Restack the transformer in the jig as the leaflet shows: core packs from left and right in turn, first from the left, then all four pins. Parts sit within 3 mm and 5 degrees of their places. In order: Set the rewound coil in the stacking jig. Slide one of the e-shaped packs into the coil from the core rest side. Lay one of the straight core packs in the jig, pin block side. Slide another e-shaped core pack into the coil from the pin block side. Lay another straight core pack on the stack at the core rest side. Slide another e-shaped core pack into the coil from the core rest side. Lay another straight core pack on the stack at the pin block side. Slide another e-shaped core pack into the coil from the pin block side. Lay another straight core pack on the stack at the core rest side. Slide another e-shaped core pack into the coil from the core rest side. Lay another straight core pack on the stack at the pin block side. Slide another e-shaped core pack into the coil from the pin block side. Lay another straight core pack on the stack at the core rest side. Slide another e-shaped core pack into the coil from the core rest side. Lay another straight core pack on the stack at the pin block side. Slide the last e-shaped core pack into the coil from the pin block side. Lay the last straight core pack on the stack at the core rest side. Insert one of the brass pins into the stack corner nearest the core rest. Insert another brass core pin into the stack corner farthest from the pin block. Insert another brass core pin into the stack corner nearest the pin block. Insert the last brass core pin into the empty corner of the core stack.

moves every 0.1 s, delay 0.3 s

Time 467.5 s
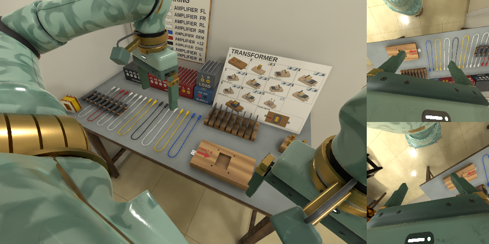C546 R535573270501600500433500574110e597517231 L481570343500600500434500575110e412533340 E548545

hold
B501501502
B504504505
L500500500 B509509511
B513513516
B517517521
B520521525
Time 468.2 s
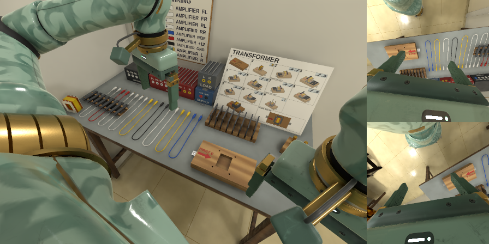C546 R535573270501600501433500574110e597517230 L481570343500600500434500575110e412533340 E548545

B522523529
R499499500 B525526532
B527528535
B527529536
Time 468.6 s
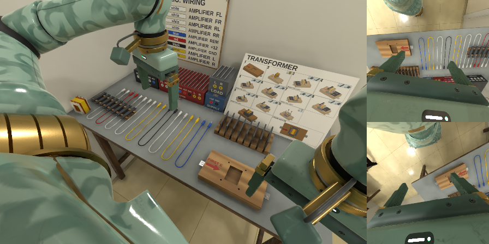C546 R535573270501600500433500574110e597517231 L481570343500600500434500575110e412533340 E548545

B527529536
B527528535
B527527534
B525526532
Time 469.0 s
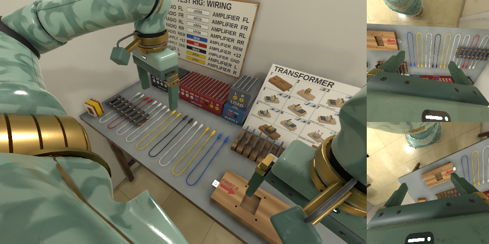C546 R535573270501600500433500574110e597517227 L481570343500600500434500575110e413533338 E548545

B523524529
B520521526
B517517521
B513513516
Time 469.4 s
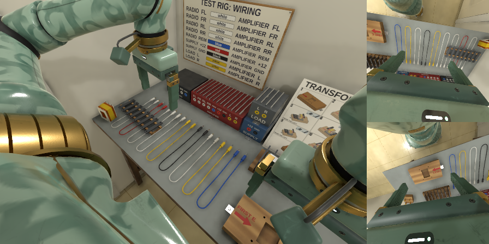C546 R535573270501600500433500574110e597517227 L481570343500600500434500575110e413533338 E548545

B508509511
B504504506
hold
hold
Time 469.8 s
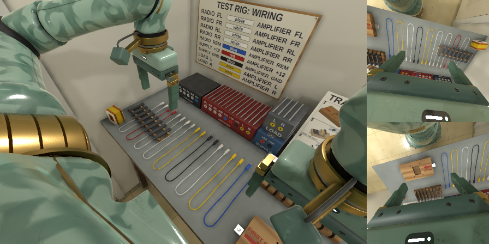C546 R535573270501600500433500574110e597517230 L481570343500600500434500575110e411533339 E548545

hold
hold
hold
hold
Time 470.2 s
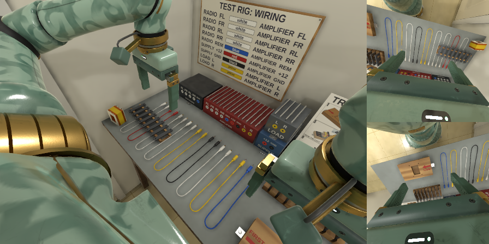C546 R535573270501600500433500574110e597517231 L481570343500600500434500575110e412533340 E548545

hold
E490507
E465522
E437540
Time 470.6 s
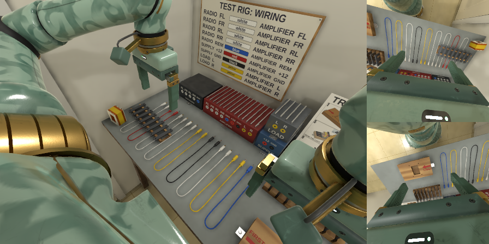C546 R535573270501600500433500574110e597517231 L481570343500600500434500575110e412533340 E548545

E420551
E424548
E449532
hold
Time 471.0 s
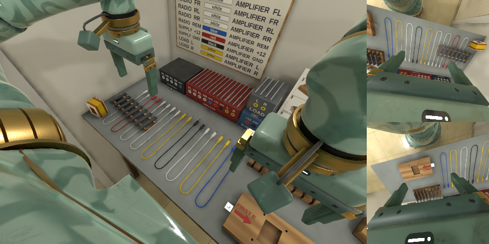C553 R526570279501600500419500558110e595514253 L458568339500600500419500559110e391531321 E535553

hold
hold
hold
hold
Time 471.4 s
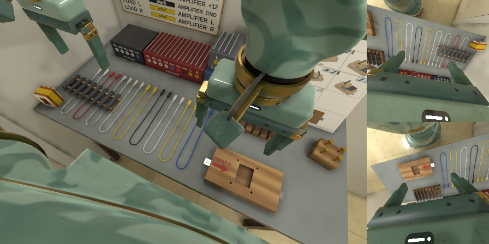C560 R518569284500600501410500543110e590513271 L441566332500600500410500544110e377529303 E526559

hold
L493504502500502501500
L485509505500505501500
L473516510501510503500
L463522513501516505462
L457525515501521507500e489522481
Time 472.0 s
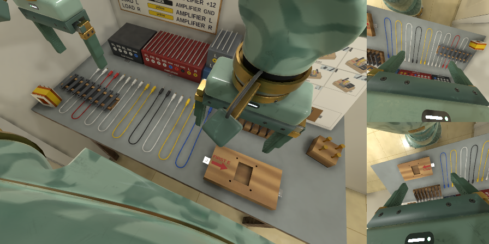C560 R518568285500600501410500543110e590512272 L439567332499600500411499545110e376530302 E525560

L455526517501524508500e490517479
L453527517500525509500
L453527517500525509500
L454527517499525509500
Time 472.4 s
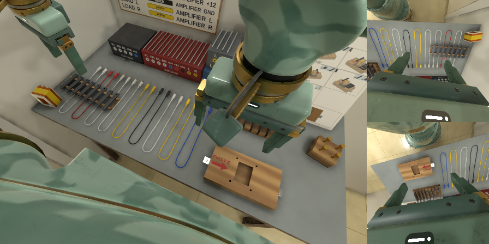C560 R518568285500600501410500543110e590512272 L422577338492600502426493567072e372541293 E525560

L454527518498525510500e496511486
L454527517498525510500e497507488
L454528517497524510500e498505491
L454529517496524510500e498502493
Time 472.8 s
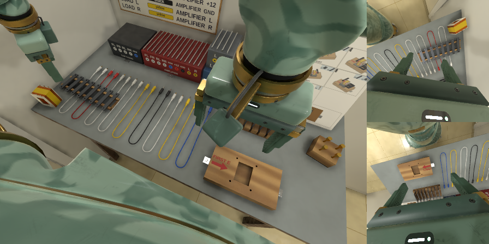C560 R518568285500600501410500543110e590512272 L404588345482598504453488587072e370547287 E525560

L455530517496524510500e498496496
L457531516496524510500e499490502
L460532516495523510500e500485507
L467534514496518508500e502483512
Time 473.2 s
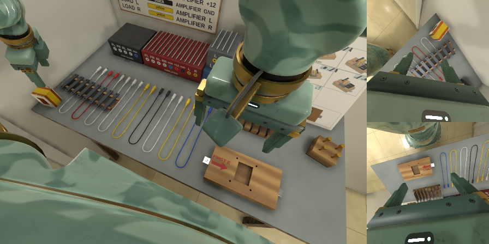C560 R518568285500600501410500543110e590512272 L384600352471596507489489599072e369549283 E525560

L474534511498513506500e504486516
L484529507499508504500e505491515
L493522503500504501500e504496512
L498513501
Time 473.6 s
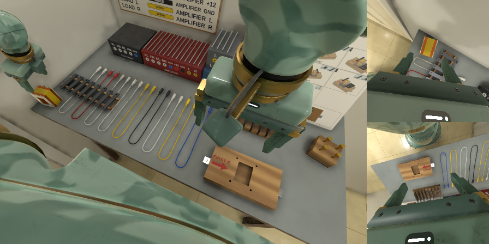C560 R518568285500600501410500543110e590512272 L366617359461591510523499597072e370541288 E525560

L500506500
L500502500
hold
hold
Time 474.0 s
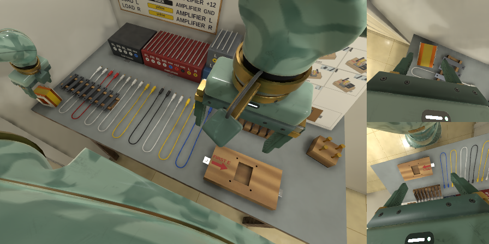C560 R518568285500600501410500543110e590512272 L362625360460591512529500596072e371540292 E525560

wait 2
L497503499
L495508499499499501500
L494513500
L494514500
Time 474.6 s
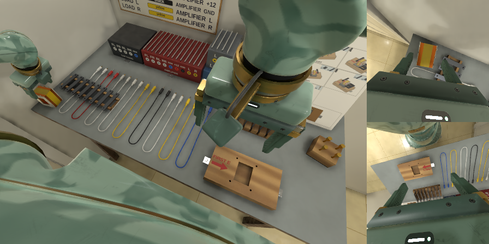C560 R518568285500600501410500543110e590512272 L362625360460591512529500596072e371540292 E525560

L495510499
L497505499
L499502499
hold
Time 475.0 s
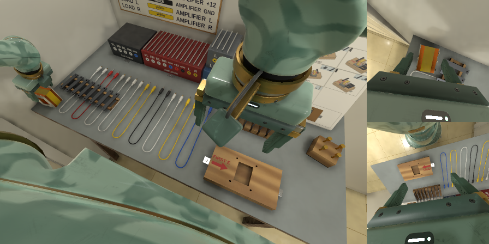C560 R518568285500600501410500543110e590512272 L360630360459590511528501596072e373540295 E525560

hold
L500500500500500500465
hold
hold
